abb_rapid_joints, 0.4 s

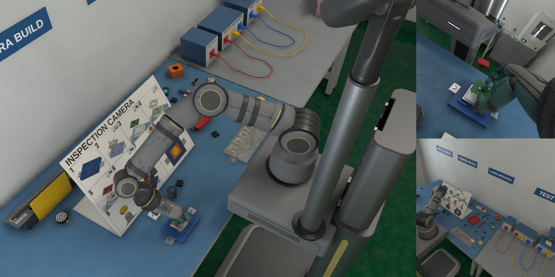R joints -17 65 43 79 -16 86 -113, 280 273 55, -6 -31 -95, -100 2 6, 18, tips 14 17 91, 14 59 92, 5 38 54. Torso joints 576. Base. Camera -107 758 1092, 34 -57 -75, -86 -52 0
MoveAbsJ [-17.4,65.4,42.5,78.7,-15.7,86.4,-113.4], vmax, fine, tool0;
g_MoveTo 18.3;
Set_thumb [14.3,17.4,91.2];
Set_index [14.0,58.8,91.9];
Set_middle [5.1,37.8,54.1];
Set_torso [575.6];
Set_base [0.0,0.0,0.0];

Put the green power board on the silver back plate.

MoveAbsJ [-18.6,68.7,41.2,77.1,-17.0,84.8,-114.2], vmax, fine, tool0;
g_MoveTo 3.3;
Set_thumb [13.5,20.4,90.2];
Set_index [14.6,54.3,90.3];
Set_middle [5.1,37.8,54.2];
Set_base [0.1,0.0,0.0];
